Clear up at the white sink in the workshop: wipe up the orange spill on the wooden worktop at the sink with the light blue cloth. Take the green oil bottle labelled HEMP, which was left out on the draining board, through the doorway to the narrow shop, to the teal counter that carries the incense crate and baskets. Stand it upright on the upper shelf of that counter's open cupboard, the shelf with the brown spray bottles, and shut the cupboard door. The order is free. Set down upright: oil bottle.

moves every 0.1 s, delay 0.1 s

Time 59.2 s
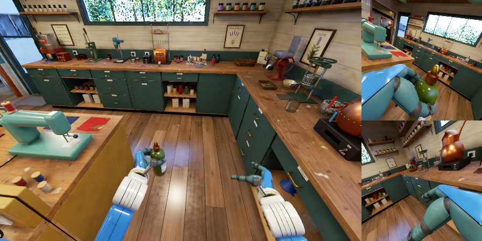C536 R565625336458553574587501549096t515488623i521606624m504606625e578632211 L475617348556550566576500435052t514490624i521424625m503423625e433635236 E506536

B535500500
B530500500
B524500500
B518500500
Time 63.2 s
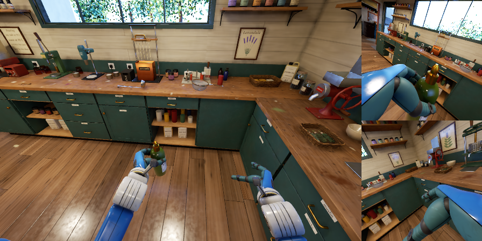C536 R565625336458553574587501549096t515488623i521606624m504606625e577632209 L475617348556550566576500435052t516490624i521424625m504423625e433635234 E506536

B531500500
B526500500
B520500500
B514500500
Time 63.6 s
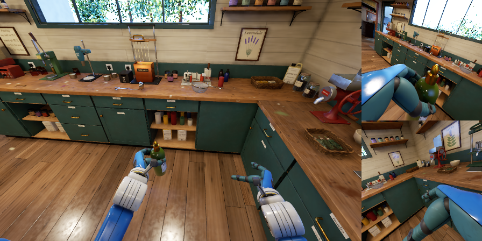C536 R565625336458553574587500549096t515488623i521606624m504606625e578632211 L475617348556550566576500435052t515490624i521424625m504423625e433635236 E506536

B508500500
hold
B503500502
B507500505
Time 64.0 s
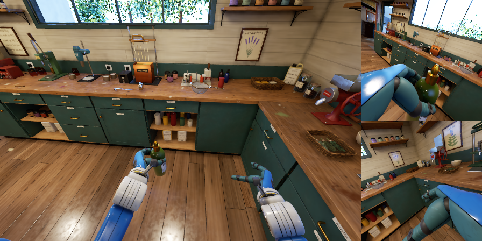C536 R565625336458553574587500549096t515488623i521606624m504606625e578632212 L475616349556550566576500435052t515490624i521424625m504423625e433635237 E506536

B512500509
B516500512
B520500515
B524500518
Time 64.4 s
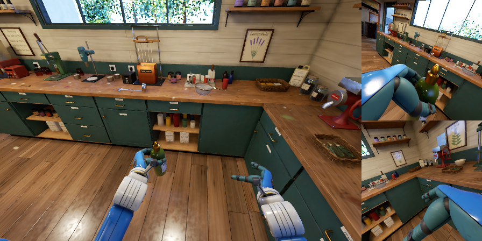C536 R565625336458553574587500549096t515488623i521606624m504606625e577632210 L475617349556550566576500435052t515490624i521424625m504423625e433635236 E506536

B529501522
Lt504459489m501514496 B533501525
B537501527
B541501530
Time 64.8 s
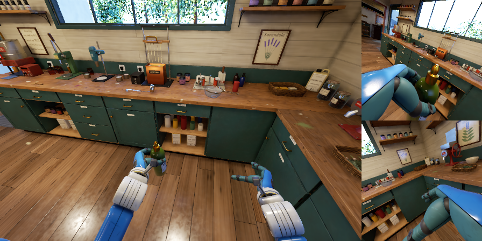C535 R565625336458553574587500549096t515488623i521606624m504606625e577632209 L475616349556550566576500435052t515490624i521424625m504423625e433635236 E506536

B544501533
B547501536
B551502539
B555502542
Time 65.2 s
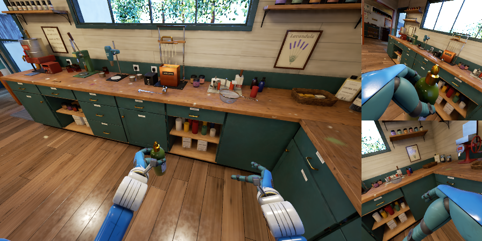C535 R565625336458553574587500549096t515488623i521606624m504606625e577632213 L475616349556550566576500435052t515490624i521424625m504423625e433635237 E506536

B557503543
B560503545
B564503547
B566502549
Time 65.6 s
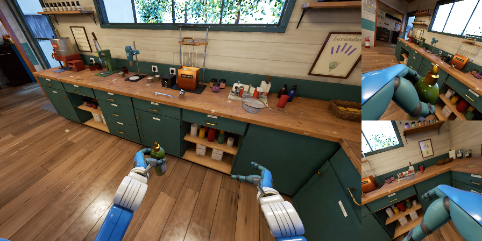C535 R565625336458553574587500549096t515488623i521606624m504606625e577632208 L475616349556550566576500435052t515490624i521424625m504423625e433635235 E506536

B567503551
B569504553
B571504554
B574503555
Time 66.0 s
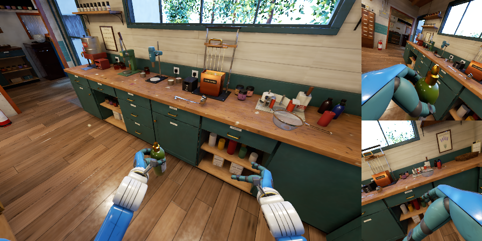C536 R565625336458553574587501549096t515488623i521606624m504606625e577632212 L475616349556550566576500435052t515490624i521424625m504423625e432635237 E506536

B576503556
B576504557
B575504557
B577504559
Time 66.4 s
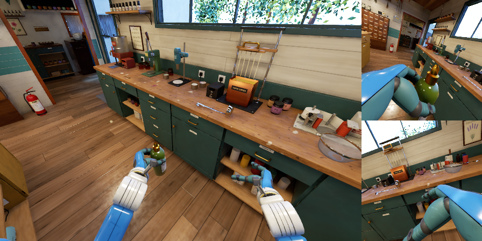C536 R565625336458553574587501549096t515488623i521606624m504606625e576632206 L475617349556550566576500435052t515490624i521424625m504423625e432635234 E506536

B579505559
B578505558
B577504558
B577504558
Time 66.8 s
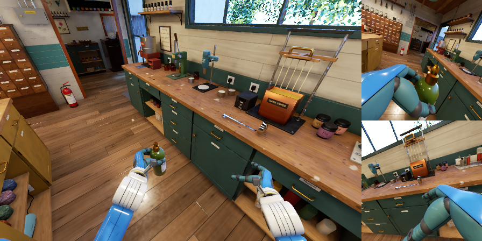C536 R565625336458553574587501549096t515488623i521606624m504606625e577632211 L474617349556550566576500435052t515490624i521424625m504423625e432635236 E506536

B578504559
B577504558
B575504557
B573504555
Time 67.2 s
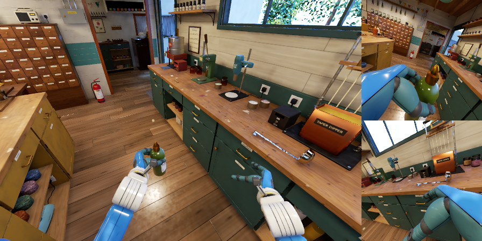C536 R565625336458553574587501549096t515488623i521606624m504606625e576632206 L474617349556550566576500435052t515490624i521424625m504423625e432635233 E506536

B572504554
B571503553
B569503552
B566503550
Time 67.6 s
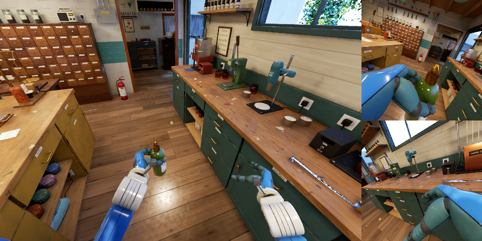C536 R565625336458553574587501549096t515488623i521606624m504606625e577632207 L475617349556550566576500435052t515490624i521424625m504423625e432635234 E506536

B564503548
B562503547
B559503544
B555502542
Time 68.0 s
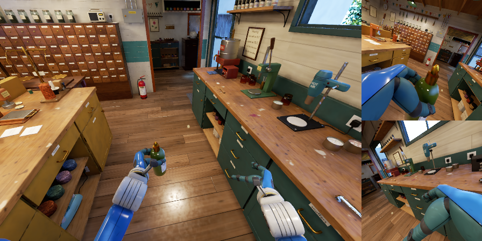C536 R565625336458553574587501549096t515488623i521606624m504606625e577632211 L475617349556550566576500435052t515490624i521424625m504423625e432635236 E506536

B552502540
B549501537
B546501534
B542501531
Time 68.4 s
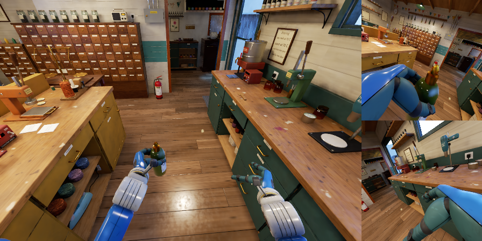C536 R565625336458553574587500549096t515488623i521606624m504606625e577632208 L475617349556550566576500435052t515490624i521424625m504423625e433635235 E506536

B538502529
B534501526
Lt506459489 B530501523
B526500519
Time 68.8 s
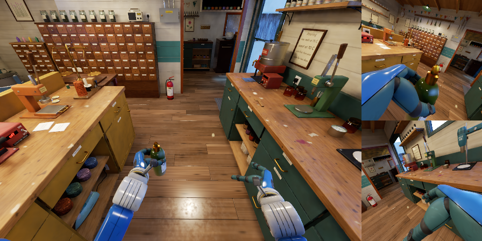C536 R565625336458553574587500549096t515488623i521606624m504606625e578632211 L475617349556550566576500435052t515490624i521424625m504423625e433635236 E506536

B521500516
B517500513
B514500510
B509500507
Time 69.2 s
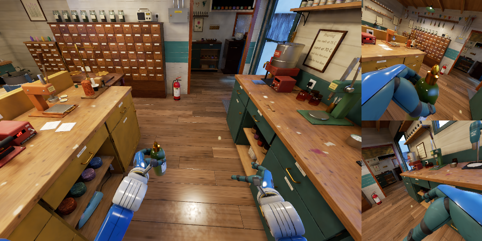C536 R565625336458553574587500549096t515488623i521606624m504606625e578632212 L475617349556550566576500435052t515490624i521424625m504423625e433635236 E506536

B504500504
hold
hold
hold
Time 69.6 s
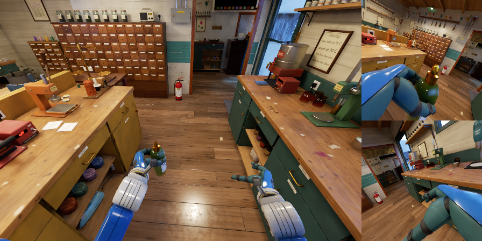C536 R565625336458553574587500549096t515488623i521606624m504606625e578632212 L475616349556550566576500435052t515490624i521424625m504423625e433635237 E506536

hold
hold
hold
hold
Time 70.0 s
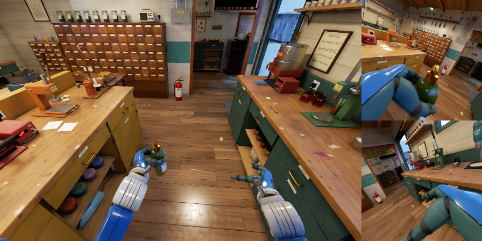C536 R565625336458553574587500549096t515488623i521606624m504606625e578632212 L475617349556550566576500435052t515490624i521424625m504423625e433635236 E506536

hold
B501500500
B503500500
B507500500
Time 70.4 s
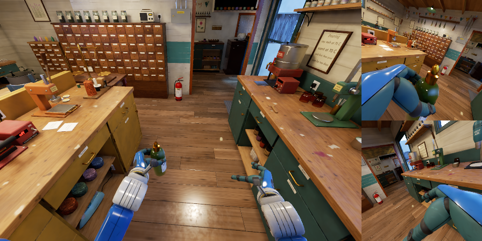C535 R565625336458553574587500549096t515488623i521606624m504606625e578632212 L475616349556550566576500435052t515490624i521424625m504423625e433635237 E506536

B511500500
B515500500
B518500500
B521500500
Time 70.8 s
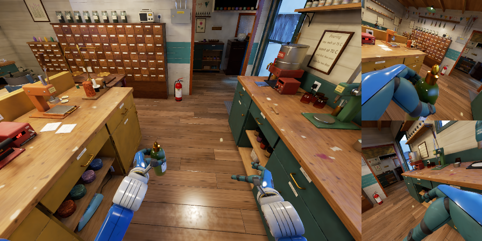C536 R565625336458553574587500549096t515488623i521606624m504606625e578632211 L475617349556550566576500435052t515490624i521424625m504423625e433635236 E506536

B525500500
B529500500
B532500500
B535500500
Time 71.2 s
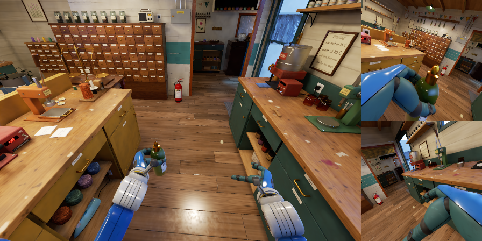C535 R565625336458553574587500549096t515488623i521606624m504606625e578632212 L475617349556550566576500435052t515490624i521424625m504423625e433635237 E506536

B538500500
B541500500
B544500500
B547500500
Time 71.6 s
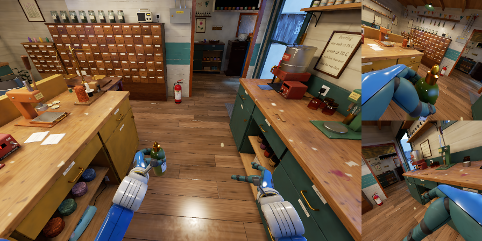C535 R565625336458553574587500549096t515488623i521606624m504606625e578632210 L475617349556550566576500435052t515490624i521424625m504423625e433635235 E506536

B550500500
B552500500
B555500500
B559500500
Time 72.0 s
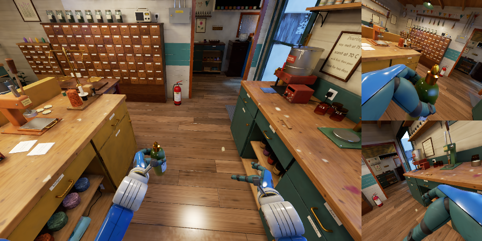C535 R565625336458553574587500549096t515488623i521606624m504606625e578632209 L475616349556550566576500435052t515490624i521424625m504423625e433635234 E506536

B560500500
B563500500
B565500501
B567500501
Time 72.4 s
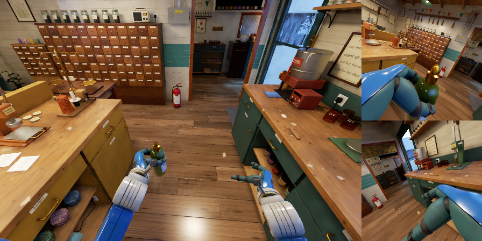C536 R565625336458553574587500549096t515488623i521606624m504606625e578632212 L475617349556550566576500435052t515490624i521424625m504423625e433635237 E506536

B569499500
B570499500
B571500500
B574500500
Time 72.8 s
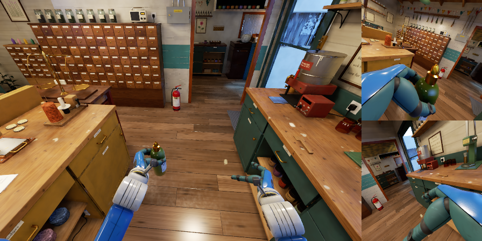C536 R565625336458553574587500549096t515488623i521606624m504606625e578632212 L475617349556550566576500435052t515490624i521424625m504423625e433635237 E506536

B575500500
B576500500
B577500500
B578500500
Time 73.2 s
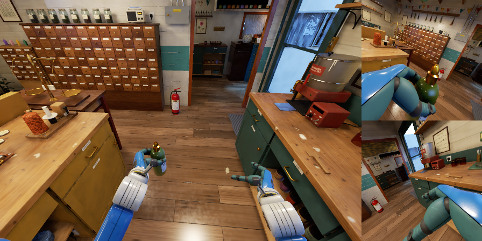C536 R565625336458553574587500549096t515488623i521606624m504606625e577632208 L475617349556550566576500435052t515490624i521424625m504423625e433635233 E506536

B578500500
B578500500
B578500500
B578500500
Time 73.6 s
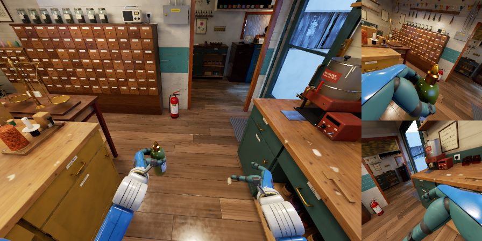C536 R565625336458553574587500549096t515488623i521606624m504606625e578632212 L475617349556550566576500435052t515490624i521424625m504423625e433635236 E506536

B579500500
B579500500
B579500500
B578499500
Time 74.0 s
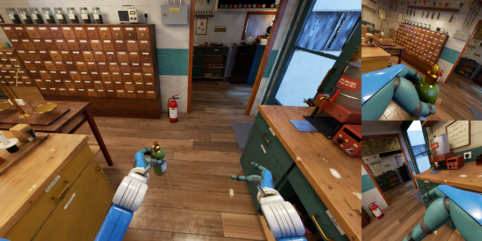C536 R565625336458553574587500549096t515488623i521606624m504606625e577632208 L475617349556550566576500435052t515490624i521424625m504423625e433635232 E506536

B576499500
B576500501
B575500501
B574500500
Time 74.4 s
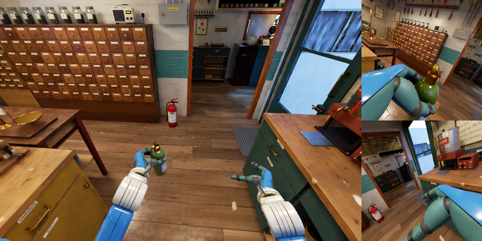C536 R565625336458553574587500549096t515488623i521606624m504606625e578632212 L475616349556550566576500435052t515490624i521424625m504423625e433635237 E506536

B573500500
B571500500
B569500500
B568500500
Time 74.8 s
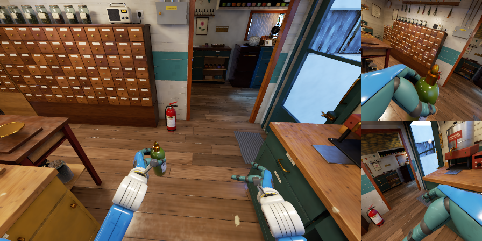C536 R565625336458553574587500549096t515488623i521606624m504606625e578632212 L475617349556550566576500435052t515490624i521424625m504423625e433635236 E506536

B565500500
B564500500
B561500500
B558500500
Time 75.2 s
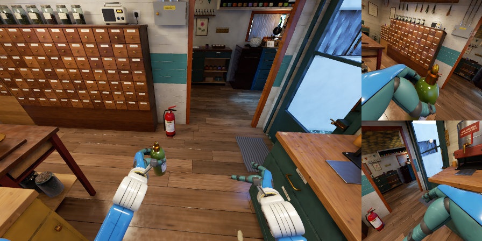C536 R565625336458553574587500549096t515488623i521606624m504606625e578632211 L475617349556550566576500435052t515490624i521424625m504423625e433635236 E506536

B556500500
B553500500
B550500500
B548499500
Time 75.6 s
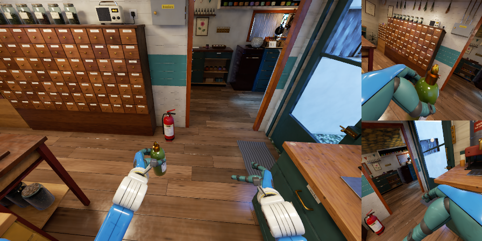C536 R565625336458553574587500549096t515488623i521606624m504606625e578632212 L475617349556550566576500435052t515490624i521424625m504423625e433635236 E506536

B545499500
B542500500
B539500500
B536500500
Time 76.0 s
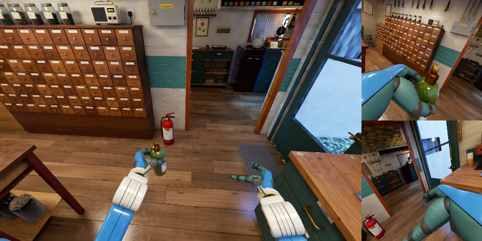C536 R565625336458553574587500549096t515488623i521606624m504606625e577632211 L475617349556550566576500435052t515490624i521424625m504423625e433635236 E506536

B533500500
B529500500
B525500500
B522500500
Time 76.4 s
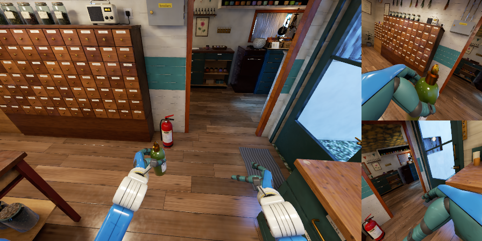C536 R565625336458553574587500549096t515488623i521606624m504606625e578632210 L475617349556550566576500435052t515490624i521424625m504423625e433635235 E506536

B519500500
B515500500
B512500500
B508500500
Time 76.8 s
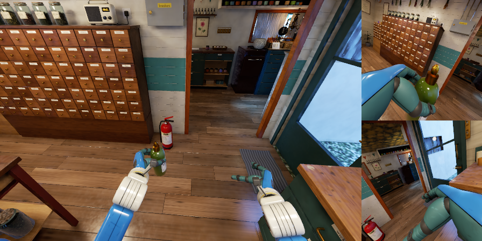C536 R565625336458553574587500549096t515488623i521606624m504606625e578632211 L475617349556550566576500435052t515490624i521424625m504423625e433635236 E506536

B504500500
B502500500
B504500500
B508500499
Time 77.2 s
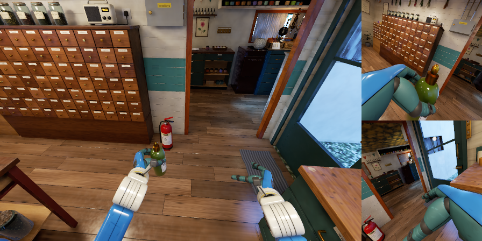C535 R565625336458553574587500549096t515488623i521606624m504606625e578632212 L475616349556550566576500435052t515490624i521424625m504423625e433635237 E506536

B513500498
B518499497
Lt504459490 B523499496
B527498495
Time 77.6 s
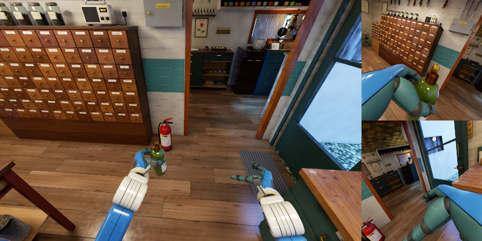C536 R566625336458553574587500549096t515488623i521606624m504606625e578632212 L475617349556550566576500435052t515490624i521424625m504423625e433635237 E506536

B531498494
B535498493
B540498493
B544498492
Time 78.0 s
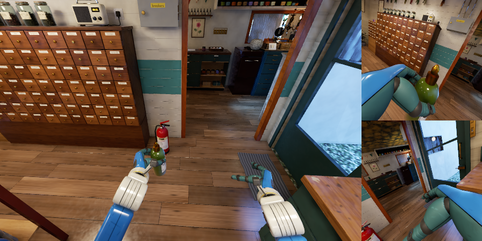C535 R565625336458553574587500549096t515488623i521606624m504606625e577632211 L475616349556550566576500435052t515490624i521424625m504423625e433635235 E506536

B548498491
B551497491
B555497490
B557497489
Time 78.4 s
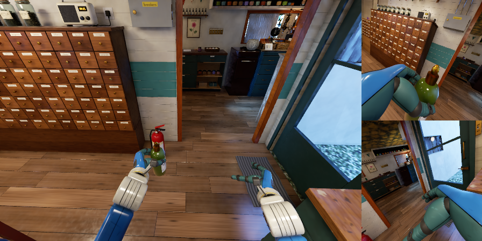C536 R566625336458553574587500549096t515488623i521606624m504606625e578632212 L475617349556550566576500435052t514490624i521424625m504423625e434635237 E506536

B561497489
B564496489
B566496488
B569496487
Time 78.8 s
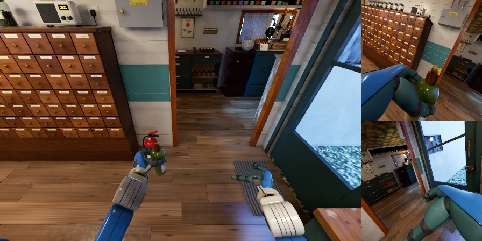C535 R566625336458553574587500549096t515488623i521606624m504606625e578632212 L475617349556550566576500435052t514490624i521424625m504423625e434635237 E506536

B571496487
B573496487
B574496487
B574496487
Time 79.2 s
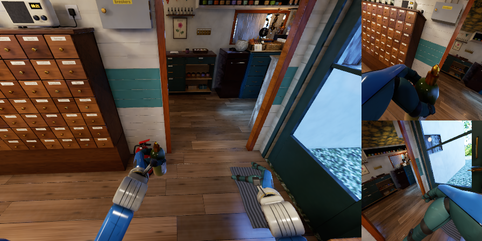C536 R565625336458553574587500549096t515488623i521606624m504606625e577632208 L475617349556550566576500435052t514490624i521424625m504423625e433635232 E506536

B577496486
B578495486
B577495486
Lt506459490 B577495486
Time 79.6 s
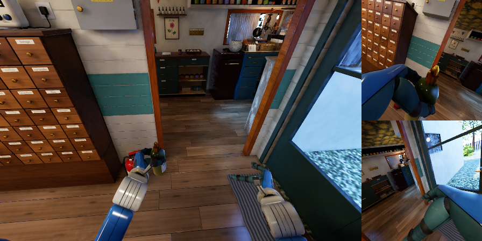C536 R566625336458553574587500549096t515488623i521606624m504606625e577632208 L475617349556550566576500435052t514490624i521424625m504423625e433635232 E506536

B577496486
B576496486
B575496486
B575496486
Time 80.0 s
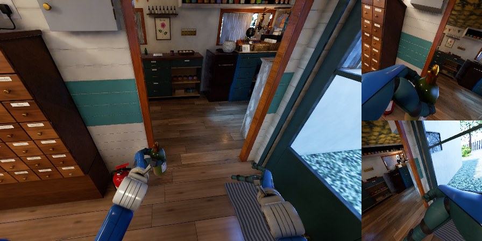C536 R566625336458553574587500549096t515488623i521606624m504606625e578632212 L475617349556550566576500435052t515490624i521424625m504423625e433635237 E506536

B574496487
B572496487
B570496487
B568496488
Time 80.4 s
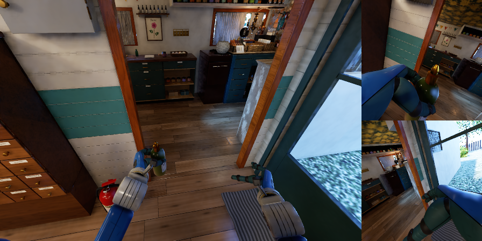C536 R565625336458553574587500549096t515488623i521606624m504606625e577632208 L475617349556550566576500435052t515490624i521424625m504423625e433635232 E506536

B566496488
B562496489
B561497489
B556497490
